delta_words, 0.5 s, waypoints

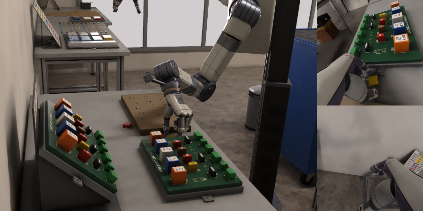R -144 227 1931, 0 100 0, -99 0 17, 96, tips 15 -12 123, 21 106 124, 4 106 125, -13 107 122, -28 104 102. L 65 543 1195, -19 97 -17, -68 0 74, 18, tips 15 -24 124, 15 -70 125, 6 -43 75, -10 -40 66, -21 -39 60. Base. Camera 554, 1 35 94, 100 -4 0

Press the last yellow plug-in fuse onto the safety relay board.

R right 0 L right 0 tipaway 0 close 11t500493500i500509500m500500500r500500500l500500500 B500500500
